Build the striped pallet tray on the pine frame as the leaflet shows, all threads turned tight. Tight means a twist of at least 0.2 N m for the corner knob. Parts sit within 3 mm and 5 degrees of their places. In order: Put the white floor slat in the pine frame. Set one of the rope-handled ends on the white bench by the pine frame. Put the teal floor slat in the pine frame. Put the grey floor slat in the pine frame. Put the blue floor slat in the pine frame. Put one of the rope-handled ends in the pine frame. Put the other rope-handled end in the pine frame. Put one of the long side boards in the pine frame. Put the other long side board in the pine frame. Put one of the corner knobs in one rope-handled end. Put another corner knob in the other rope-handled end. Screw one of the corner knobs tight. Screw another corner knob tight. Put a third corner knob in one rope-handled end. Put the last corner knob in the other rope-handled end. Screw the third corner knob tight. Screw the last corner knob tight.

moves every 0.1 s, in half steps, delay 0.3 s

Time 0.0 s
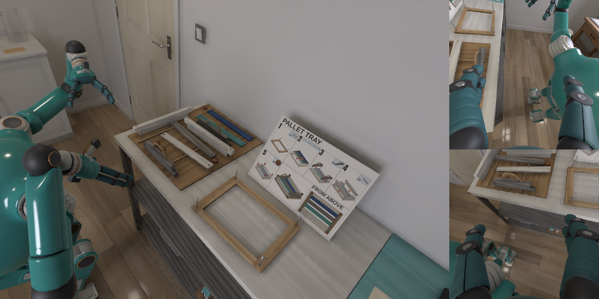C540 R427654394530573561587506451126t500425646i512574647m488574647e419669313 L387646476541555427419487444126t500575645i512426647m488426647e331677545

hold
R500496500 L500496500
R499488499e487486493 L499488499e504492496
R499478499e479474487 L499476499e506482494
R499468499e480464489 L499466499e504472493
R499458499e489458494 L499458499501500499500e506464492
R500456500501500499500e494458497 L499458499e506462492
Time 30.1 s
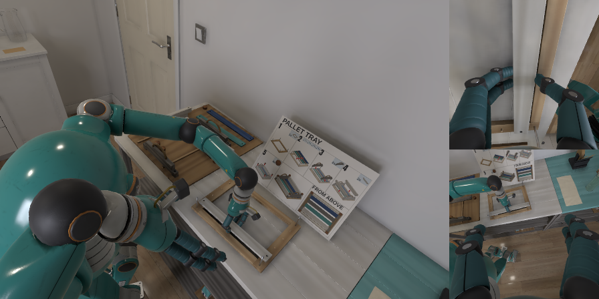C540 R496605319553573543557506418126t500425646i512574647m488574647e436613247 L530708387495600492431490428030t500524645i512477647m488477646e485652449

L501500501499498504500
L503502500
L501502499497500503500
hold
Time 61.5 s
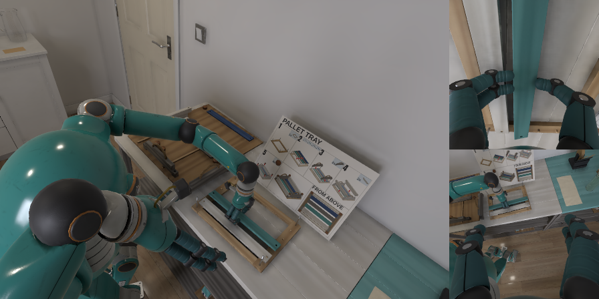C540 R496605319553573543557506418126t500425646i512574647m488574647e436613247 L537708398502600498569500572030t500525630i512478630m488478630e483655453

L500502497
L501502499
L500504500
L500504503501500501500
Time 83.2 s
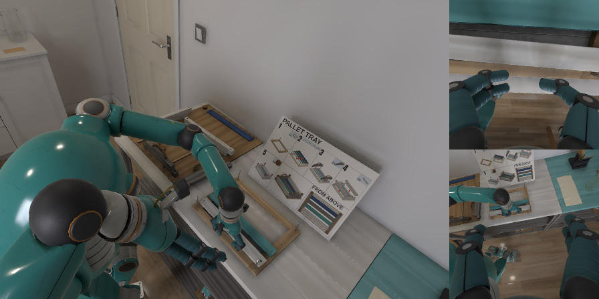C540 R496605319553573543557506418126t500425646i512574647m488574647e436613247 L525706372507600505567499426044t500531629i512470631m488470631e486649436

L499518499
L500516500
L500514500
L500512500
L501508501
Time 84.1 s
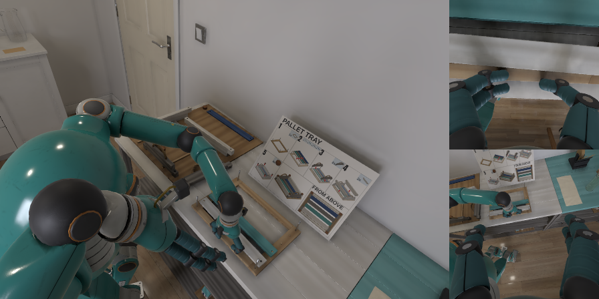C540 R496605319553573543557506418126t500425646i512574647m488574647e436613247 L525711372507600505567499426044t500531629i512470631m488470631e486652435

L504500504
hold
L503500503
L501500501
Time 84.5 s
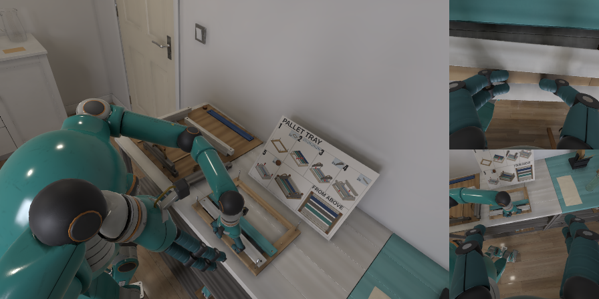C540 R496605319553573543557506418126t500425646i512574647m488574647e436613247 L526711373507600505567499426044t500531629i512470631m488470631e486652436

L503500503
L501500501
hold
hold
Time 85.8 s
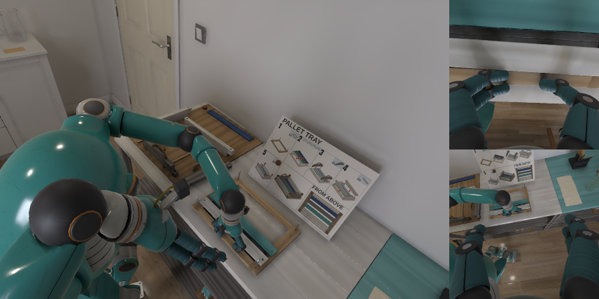C540 R496605319553573543557506418126t500425646i512574647m488574647e436613247 L527711374507600505567499426044t500531629i512470631m488470630e486651436

hold
hold
hold
hold
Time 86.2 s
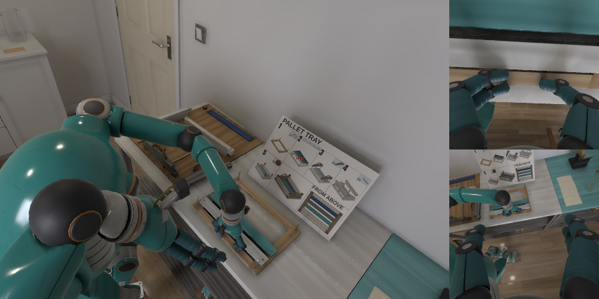C540 R496605319553573543557506418126t500425646i512574647m488574647e436613247 L527711374507600505567499426044t500531629i512470631m488470630e486651436

L501478501t500504504i500493507m500492507
L500456506499502499500t500509512i500485516m500485516
L493442524494508491500t500521516i500478515m500478515
L484440547492516486500t500526512i500479509m500479509
L478448563490522482500t500525506i500482503m500481503
L474462573492526480500t500518501i500484501m500485501
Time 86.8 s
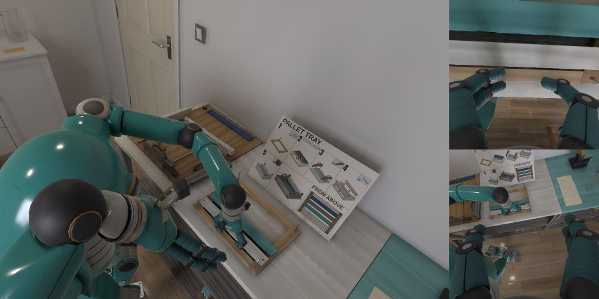C540 R496605318553573543557506418126t500425646i512574647m488574647e436613247 L527705375508600504566498425061t500537637i512459641m488459641e486649437

L471472579493528479500t500511500i500488500m500488500
L470474580497528477500t500505499
L468476585503528480500
L467480589509530483500
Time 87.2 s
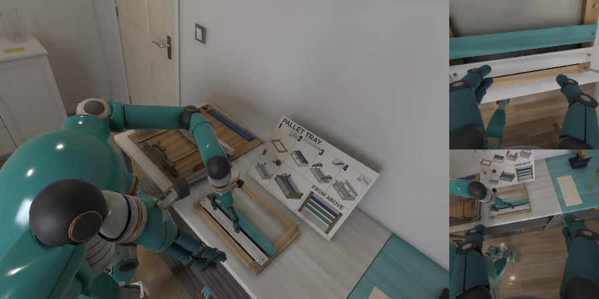C540 R496605319553573543558506418126t500425646i512574647m488574647e436613247 L522694389523597494550483415112t500566646i512436647m488436647e483645459

L464484592514530486500t500501500
L462484593517530489500
L462488593520528495500
L462490593521528499500
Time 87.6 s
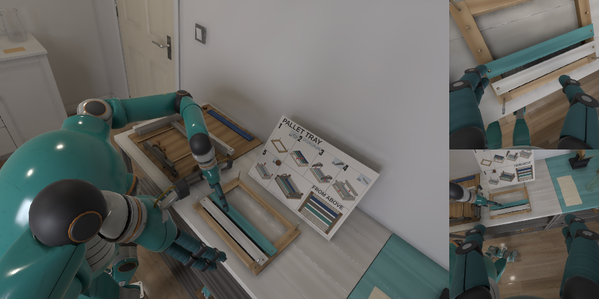C540 R496605319553573543558506418126t500425646i512574647m488574647e436613247 L516689409536593491527480406119t500568645i512432647m488432647e473643483

L462492593523528500500
L461494592523528503500
L460494593524528504500
L458496592524528504500
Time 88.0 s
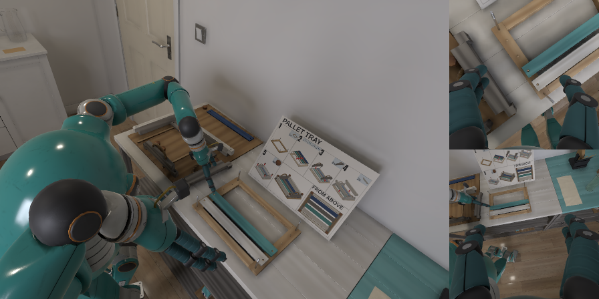C540 R496605319553573543558506418126t500425646i512574647m488574647e436613247 L508686430540592496504494400120t500569646i512432647m488432647e457638500

L458498592523528506500
L458498589523528509500
L458500589520528511500
L458504589518528516500
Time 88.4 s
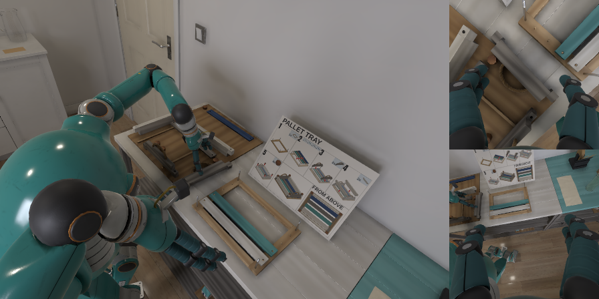C540 R496605319553573543558506418126t500425646i512574647m488574647e436613247 L499685451538592504483512402120t500569646i512432647m488432647e439631511

L458508586514528520500
L460510582511528523500
L463510579504526524500
L463510579500526525500
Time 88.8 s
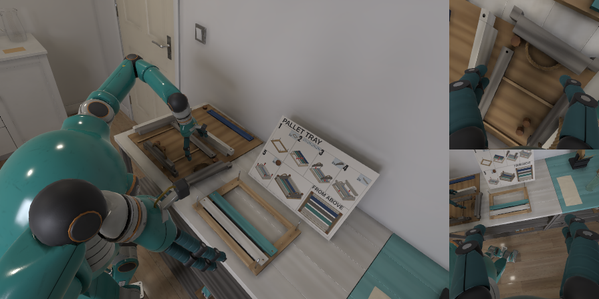C540 R496605319553573543558506418126t500425646i512574647m488574647e436613247 L489686471531595511461523411120t500569646i512432647m488432647e420625516

L464510575496526524500
L467512569493524524500
L470518561491522520500
L476524549491518517500
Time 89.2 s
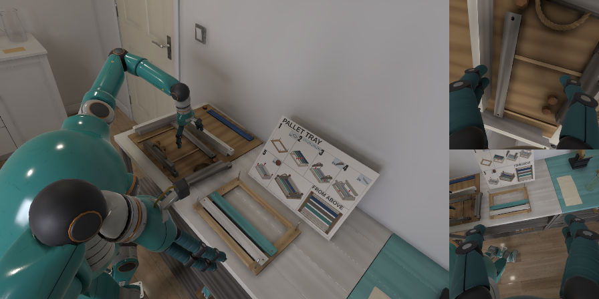C540 R496605319553573543558506418126t500425646i512574647m488574647e436613247 L481688489515598509440516422120t500569646i512432647m488432647e406620516

L484530532494512511500
L491530517497506506500
L496518507
L499506501500500500500
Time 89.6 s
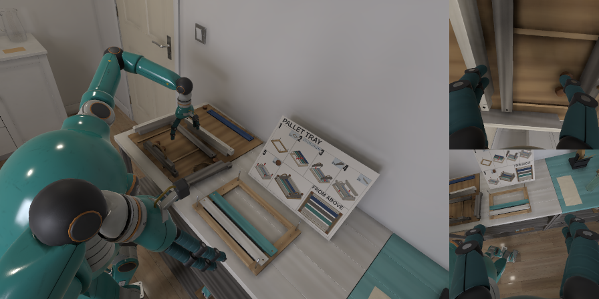C540 R496605319553573543558506418126t500425646i512574647m488574647e436613247 L475692501502600501428502431120t500569646i512432647m488432647e402619516

L500500500
hold
hold
hold
hold
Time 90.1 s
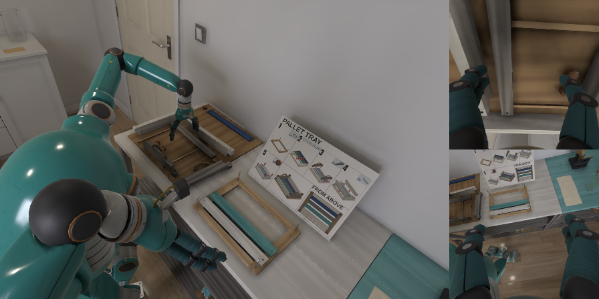C540 R496605319553573543557506418126t500425646i512574647m488574647e436613247 L474696502500600500426500432120t500569646i512432647m488432647e402620516

L506514500
L510530502500500497500
L507538501
L503538500e510506502
L500532500
L500524500
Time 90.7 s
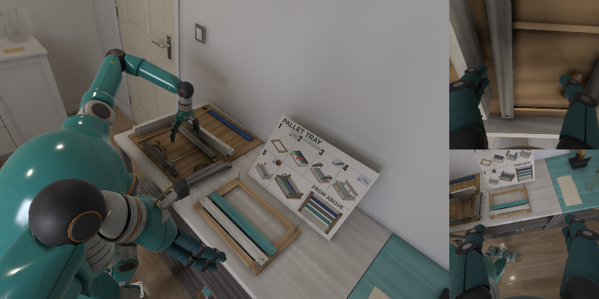C540 R496605319553573543557506418126t500425646i512574647m488574647e436613247 L475699503501600500426501432120t500569646i512432647m488432647e403622517

L500514500
L500504500
hold
hold
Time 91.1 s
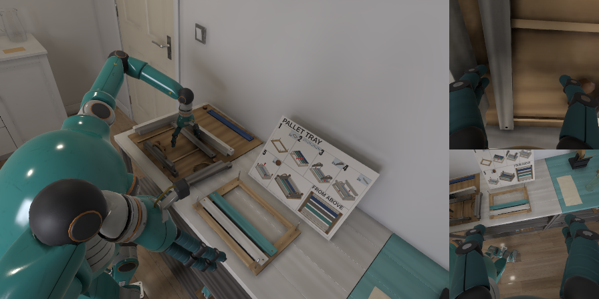C540 R496605319553573543557506418126t500425646i512574647m488574647e436613247 L475706503501600500426501432120t500569646i512432647m488432647e405623517

hold
Lt500491500i500507500m500508500
L499500499t500488500i500511500m500511500
Lt500489500i500511500m500511500
L499500499t500493499i500510499m500511499
L497500497t500496500i500510500m500511500
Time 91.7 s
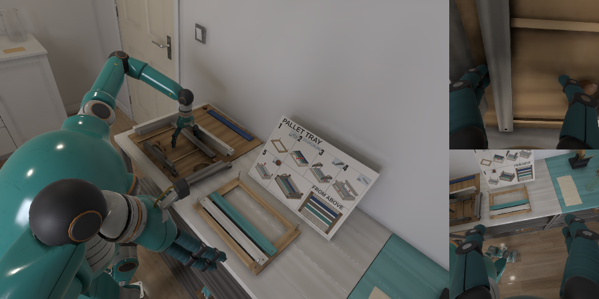C540 R496605319553573543557506418126t500425646i512574647m488574647e436613247 L475707503501600500426501432112t500565646i512435647m488436647e405623517

Lt500496500i500511500m500511500
L499500499t500495500i500505500m500505500
L499500499t500492500i500504500m500505500
L499500499t500491500i500504500
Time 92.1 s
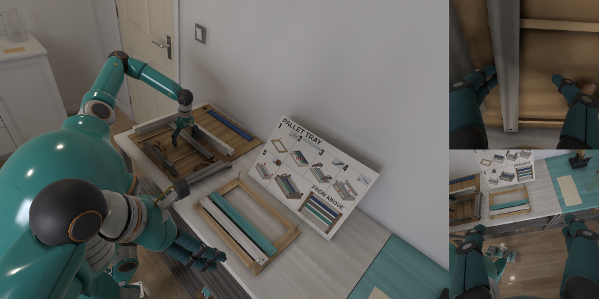C540 R496605319553573543557506418126t500425646i512574647m488574647e436613247 L475707502501600500426501432090t500556646i512448647m488449647e405623517

L497500497t500497500i500506500m500506500
Lt500501500i500503500m500502500
L499500499t500499500
L499500499t500496500i500504500m500504500
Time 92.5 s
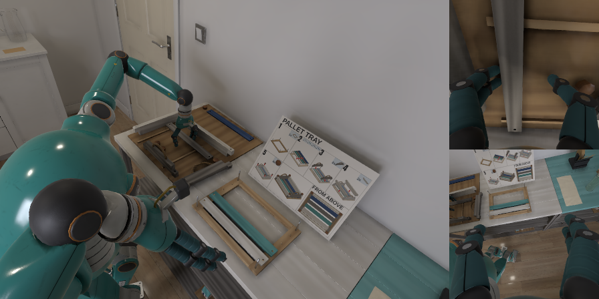C540 R496605319553573543557506418126t500425646i512574647m488574647e436613247 L474707502501600500426501432076t500547646i512454647m488454647e405623517

L496500499t500486499i500511499m500511499
Lt500480497i500516498m500516498
L499500499t500502500i500497500m500496500
hold
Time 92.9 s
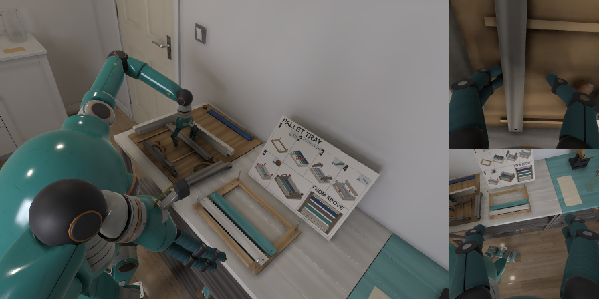C540 R496605319553573543557506418126t500425646i512574647m488574647e436613247 L474707501501600500426501432071t500546646i512458647m488458647e404623517

Lt500512501i500489501
Lm500495500
hold
Lt500497495i500503494m500504494
